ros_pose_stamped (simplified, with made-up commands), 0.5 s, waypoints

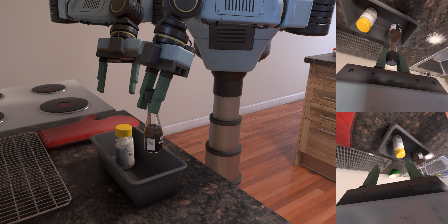R 422 -263 182, 53 2 -85, -3 100 0, 69. L 543 -147 187, 33 -24 -91, 59 81 0, 26. Camera 1079 9 378, -92 -20 -35, -21 98 0
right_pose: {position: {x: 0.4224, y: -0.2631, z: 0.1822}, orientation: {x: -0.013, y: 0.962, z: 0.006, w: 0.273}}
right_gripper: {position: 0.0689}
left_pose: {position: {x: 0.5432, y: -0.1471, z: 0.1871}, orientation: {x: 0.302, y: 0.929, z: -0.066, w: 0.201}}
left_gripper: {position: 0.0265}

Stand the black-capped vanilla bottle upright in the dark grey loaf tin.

right_pose: {position: {x: 0.4120, y: -0.2803, z: 0.1907}, orientation: {x: -0.013, y: 0.962, z: 0.005, w: 0.272}}
left_pose: {position: {x: 0.5573, y: -0.1645, z: 0.1139}, orientation: {x: 0.308, y: 0.927, z: -0.068, w: 0.203}}
left_gripper: {position: 0.0001}
